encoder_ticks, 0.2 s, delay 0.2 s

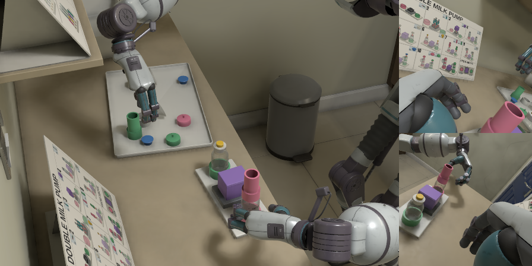R joints 122 42 -97 73 127 -65 -59, 842 -194 192, -1 2 -100, 15 99 2, 54, tips 21 21 154, 33 95 155, 9 95 155. L joints 56 22 6 88 80 -92 11, 747 226 113, -31 -78 -53, -93 37 0, 63, tips 21 -16 153, 34 -99 155, 9 -100 154. Torso joints 439. Base. Camera 1371 1058 1213, -38 -67 -64, -87 50 -1
3440,2529,939,2877,3498,1304,1375,54,21,21,154,33,95,155,9,95,155,2683,2299,2113,3054,2962,1005,2174,63,21,-16,153,34,-99,155,9,-100,154,439,0,0,2048

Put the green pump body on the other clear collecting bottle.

3416,2553,948,2777,3505,1278,1318,54,21,21,154,33,95,155,9,96,154,2683,2299,2113,3053,2963,1005,2173,63,21,-16,153,34,-99,155,9,-100,154,439,0,0,2048
